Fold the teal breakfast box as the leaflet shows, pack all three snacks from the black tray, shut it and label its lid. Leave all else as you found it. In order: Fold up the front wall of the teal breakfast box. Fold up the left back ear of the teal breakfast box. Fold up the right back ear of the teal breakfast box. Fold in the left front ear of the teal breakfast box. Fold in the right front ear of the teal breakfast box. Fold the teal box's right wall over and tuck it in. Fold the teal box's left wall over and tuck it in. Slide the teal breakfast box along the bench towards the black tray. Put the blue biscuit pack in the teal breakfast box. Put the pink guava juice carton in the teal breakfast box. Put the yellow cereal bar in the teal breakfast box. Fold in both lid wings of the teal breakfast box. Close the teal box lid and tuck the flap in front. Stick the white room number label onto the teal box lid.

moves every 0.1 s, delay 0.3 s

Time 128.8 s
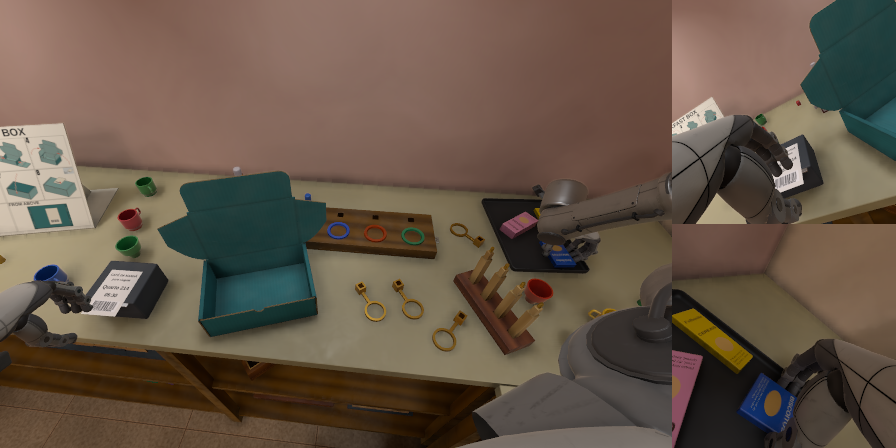C546 R653665380500600501600500501051t513515634i525583635m506583635r489583632e628551315 L384628310506598518512518402035t514475634i525424635m506423635r488423631e346565197 E478546

Rt501516498i499492499m500498499
Rt501516498i499492499r500498500
R500498499t501515498i499491499m500495499
R500492499t501515498
R499483499t501514498m500495499r500497500
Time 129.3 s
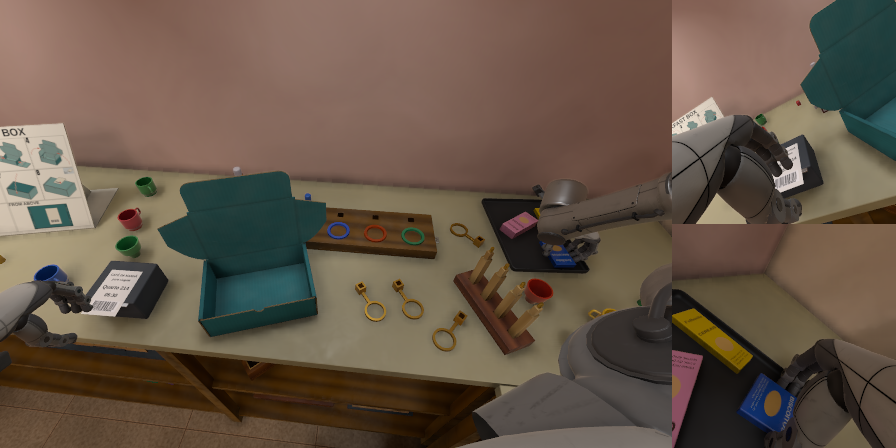C546 R653665380500600501600500501050t513517634i525583635m507583635r488583631e628551315 L384628310506598518512518402035t514475634i525424635m506423635r488423631e346565197 E478546

R494465498t501515498
R490452496t501515498
R492464496t501515498r500497499
Rt501515498
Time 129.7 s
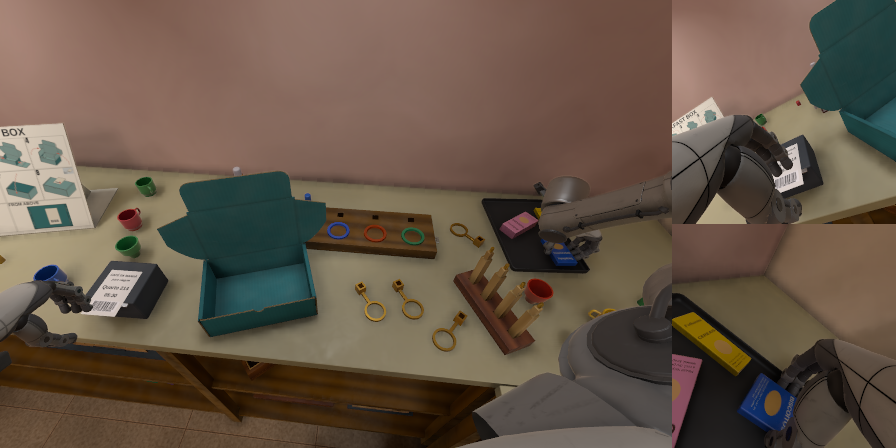C546 R652662379500600501600500502048t513517634i525582636m507582635r489582631e628549314 L384628310506598518512518402035t514475634i525424635m506423635r488423631e346565197 E478546

Rt501515498
Rt500515498
R500499499t500515498r500498500
Rt500515498
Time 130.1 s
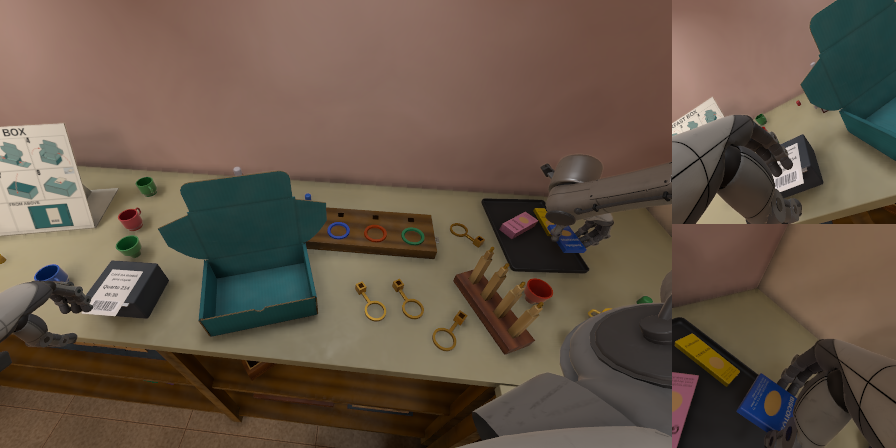C546 R650648379500600501600500501048t513517634i525582636m507582635r488582631e631541309 L384628310506598519512518402035t514475634i525424635m506423635r488423631e347565198 E478546

R500497498t500515498
R500497498t500515498
Rt500515498
Rt500515498
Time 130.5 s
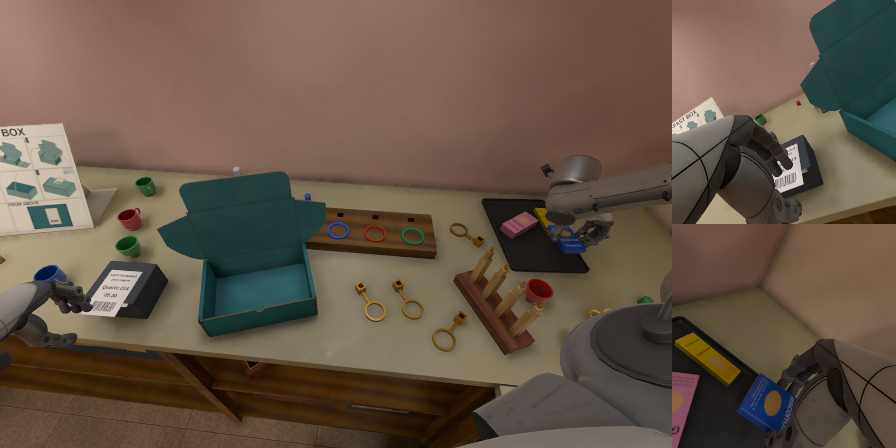C546 R650649379500600501600500501048t513517634i525582636m507582635r488582631e631541309 L384628310506598518512518402035t514475634i525424635m506423635r488423631e346565197 E478546

Rt500515498
Rt500515498
R486494500500496500500t500515498
R461486503500489500500t500515498
R444480506500480500500t500515498
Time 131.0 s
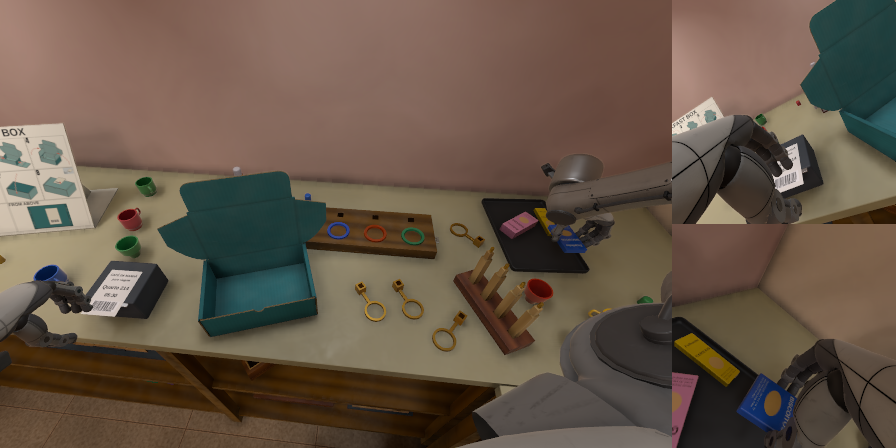C546 R650648379500600501600500501048t513517634i525582636m507582635r488582631e631541309 L384628310506598518512518402035t514475634i525424635m506423635r488423631e346565197 E478546

R439478507500473500500t500515498
R439478506500469500500t500515498
R439478506500467501500t500515498
R439479506500467501500t500515498
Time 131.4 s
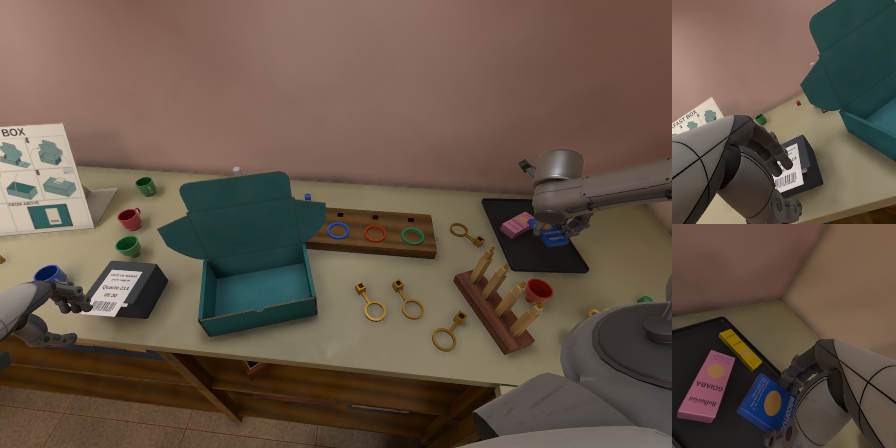C546 R632643381500600500597500523048t513517634i525582636m507582635r488582631e631538308 L384628310506598518512518402035t514475634i525424635m506423635r488423631e346565197 E478546

R439479507500467501500t500515498e497495503
R438479506500467501500t500515498e496496505
R438479505500467501500t500515498e495497506
R438483500500467501500t500515498
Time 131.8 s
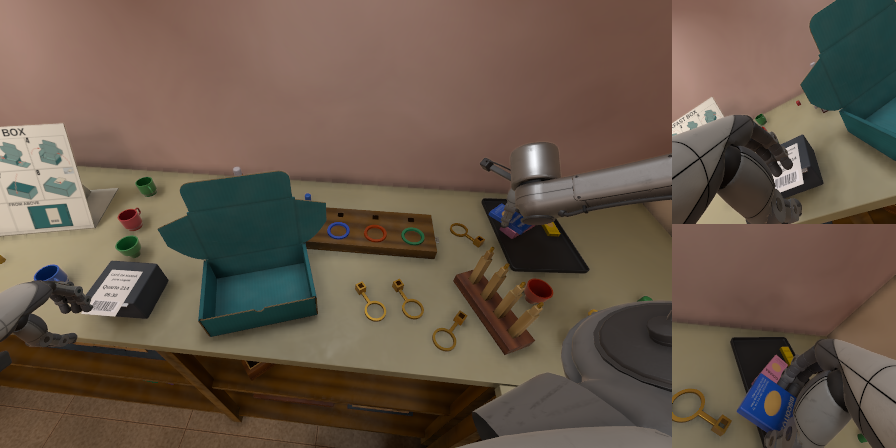C546 R606634384500600500576499565048t513517634i525582636m507582635r488582631e632535306 L384628310506598518512518402035t514475634i525424635m506423635r488423631e346565197 E478546

R437487495500467501500t500515498
R437492488500467501500t499515498
R439497481500467500500t499515498
R440500476500468500500t499515498
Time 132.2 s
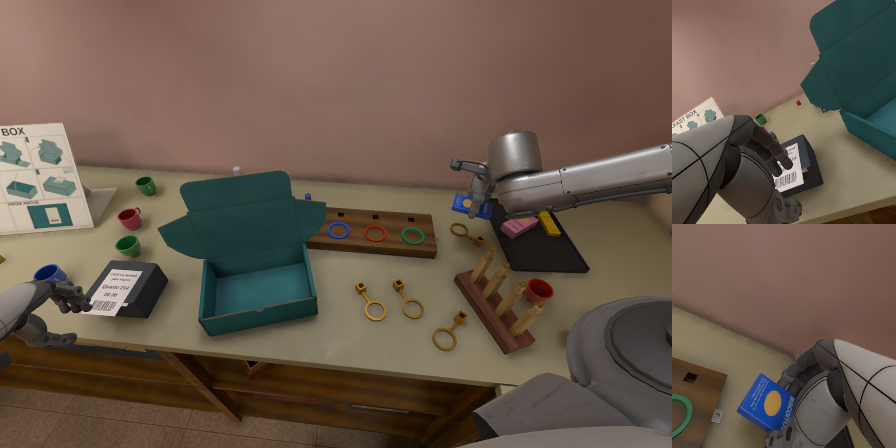C546 R579626385500600500536500593048t513517634i525582636m507582635r488582631e630533308 L384627310506598518512518402035t514475634i525424635m506423635r488423631e346565197 E478546

R440502474499468501500t499515498
R440503473499467501500t499515498e487509519
R440503473500467501500t499515498e484509522
R440503474500467501500t499515498e483511524
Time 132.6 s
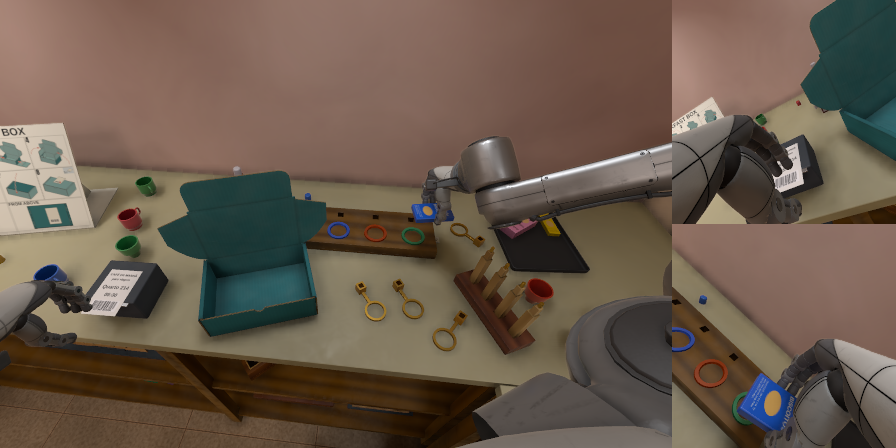C546 R553625377501600500488500599048t513517634i525582636m507582635r488582631e628536312 L384627310506598518512518402035t514475634i525424635m506423635r488423631e346564197 E478546

R440503474499467501500t499515498e478511527
R441503475499467501500t499515498e471509530
R440503476500467501500t499515498
R439503477500467501500t499515498
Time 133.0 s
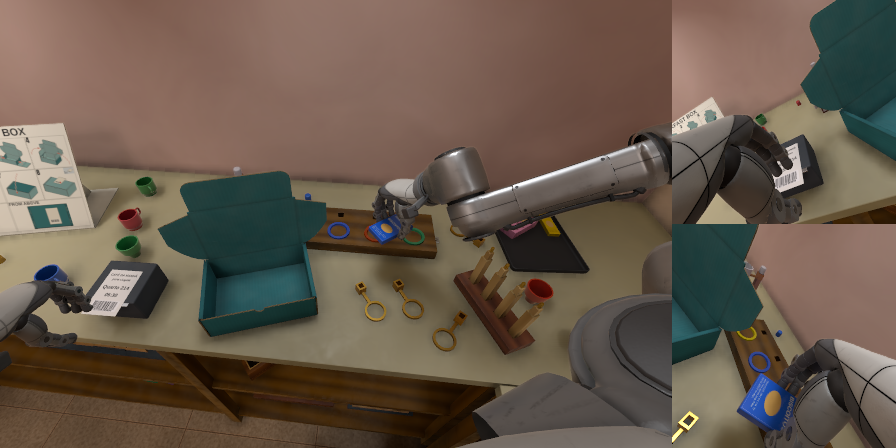C546 R527627366501600500443500582048t513517634i525582636m507582635r488582631e622541321 L384628310506598518512518402035t514475634i525424635m506423635r488423631e347565197 E478546

R439504478500467501500t499515498
R438503480500467501500t499515498
R438504481500468500500t499515498e434485534
R438504481500471500500t499515498e428480530
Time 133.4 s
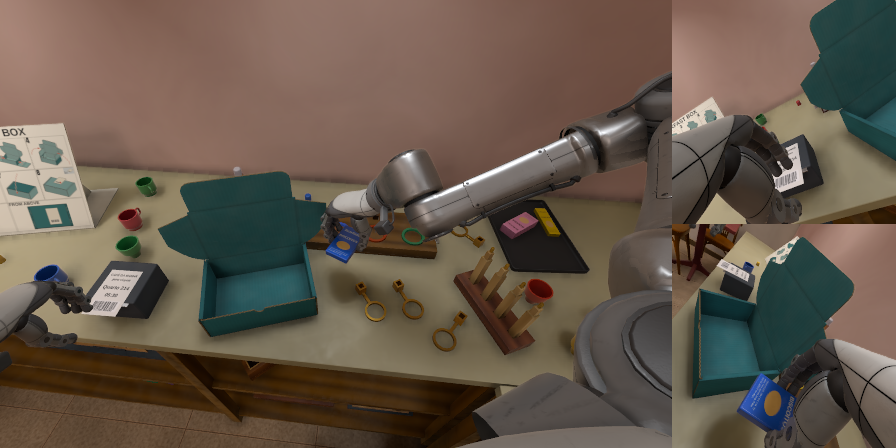C546 R501628356500600500411500545048t513517634i525582636m507582635r488582631e608544335 L384628310506598518512518402035t514475634i525424635m506423635r488423631e347565197 E478546

R438503481500476501500t499515498e427484523
R439504482500484501500t499515498e432496517
R441507482500493500500t499515498e440512512
R448519485t499515498
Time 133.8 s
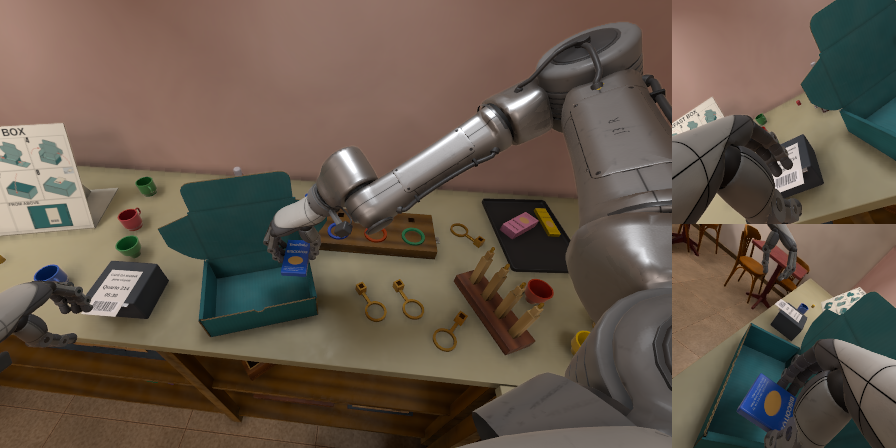C546 R474631348500600500400500501048t513517634i525582636m507582635r488582631e581540349 L384628310506598518512518402035t514475634i525424635m506423635r488423631e347565197 E478546

R460537491t499515498
R475551497t498515498 L502498500
R490560502t498515498
R499553504t498515498
